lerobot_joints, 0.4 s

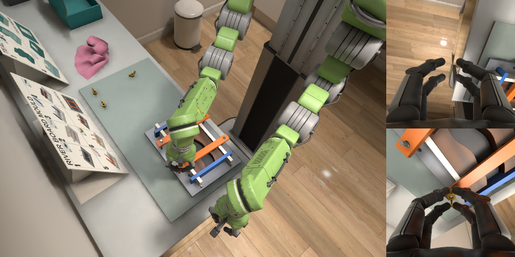R joints -30 24 39 43 131 133 20, 546 73 925, 0 0 -100, -77 63 0, 3, tips 19 -8 146, 18 10 147, -18 11 147, -18 -8 146. L joints 13 3 69 35 129 136 -146, 550 309 947, 0 0 -100, 14 -99 0, 20, tips 19 18 147, 18 -18 147, -18 -18 146, -18 17 146. Torso joints 746. Base. Camera 794 357 1789, -37 -37 -85, -78 62 7
{"right_j1.pos": -30.2, "right_j2.pos": 23.5, "right_j3.pos": 39.0, "right_j4.pos": 42.8, "right_j5.pos": 130.8, "right_j6.pos": 133.3, "right_j7.pos": 20.3, "right_grip.pos": 2, "right_thumb_x.pos": 18.6, "right_thumb_y.pos": -8.4, "right_thumb_z.pos": 146.2, "right_index_x.pos": 18.4, "right_index_y.pos": 10.5, "right_index_z.pos": 146.6, "right_middle_x.pos": -18.4, "right_middle_y.pos": 11.0, "right_middle_z.pos": 146.8, "right_ring_x.pos": -18.4, "right_ring_y.pos": -7.9, "right_ring_z.pos": 146.3, "left_j1.pos": 13.3, "left_j2.pos": 2.6, "left_j3.pos": 69.3, "left_j4.pos": 35.0, "left_j5.pos": 128.7, "left_j6.pos": 136.3, "left_j7.pos": -146.4, "left_grip.pos": 16, "left_thumb_x.pos": 18.6, "left_thumb_y.pos": 17.7, "left_thumb_z.pos": 146.7, "left_index_x.pos": 18.4, "left_index_y.pos": -18.3, "left_index_z.pos": 146.6, "left_middle_x.pos": -18.4, "left_middle_y.pos": -17.9, "left_middle_z.pos": 146.5, "left_ring_x.pos": -18.4, "left_ring_y.pos": 17.4, "left_ring_z.pos": 146.2, "t1.pos": 745.7, "forward.pos": 0.0, "left.pos": 0.0, "turn_left.pos": 0.0}

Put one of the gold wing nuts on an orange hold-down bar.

{"right_j1.pos": -30.2, "right_j2.pos": 23.4, "right_j3.pos": 39.1, "right_j4.pos": 42.8, "right_j5.pos": 130.8, "right_j6.pos": 133.3, "right_j7.pos": 20.3, "right_grip.pos": 8, "right_thumb_x.pos": 18.6, "right_thumb_y.pos": -13.4, "right_thumb_z.pos": 146.2, "right_index_x.pos": 18.4, "right_index_y.pos": 12.8, "right_index_z.pos": 146.6, "right_middle_x.pos": -18.4, "right_middle_y.pos": 12.3, "right_middle_z.pos": 146.8, "right_ring_x.pos": -18.4, "right_ring_y.pos": -13.1, "right_ring_z.pos": 146.3, "left_j1.pos": 13.3, "left_j2.pos": 2.5, "left_j3.pos": 69.4, "left_j4.pos": 35.1, "left_j5.pos": 128.6, "left_j6.pos": 136.3, "left_j7.pos": -146.4, "left_grip.pos": 16, "left_thumb_x.pos": 18.6, "left_thumb_y.pos": 17.7, "left_thumb_z.pos": 146.0, "left_index_x.pos": 18.4, "left_index_y.pos": -18.2, "left_index_z.pos": 146.6, "left_middle_x.pos": -18.4, "left_middle_y.pos": -17.7, "left_middle_z.pos": 146.4, "left_ring_x.pos": -18.4, "left_ring_y.pos": 17.6, "left_ring_z.pos": 146.3, "t1.pos": 745.7, "forward.pos": 0.0, "left.pos": 0.0, "turn_left.pos": 0.0}
